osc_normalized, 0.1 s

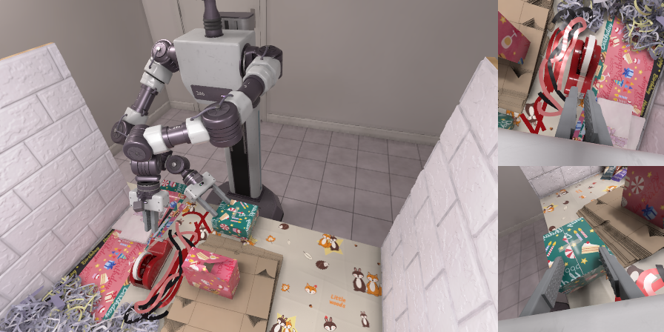R 442 147 75, 24 82 -51, 96 -28 0, 60. L 628 -8 119, 42 5 -91, 10 -99 -1, 13. Camera 953 473 789, -70 -29 -66, -34 94 -5

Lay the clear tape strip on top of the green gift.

[0.000, 0.000, -0.003, 0.000, 0.000, 0.000, -0.16, 0.001, 0.001, -0.036, -0.003, -0.005, -0.007, 0.46]
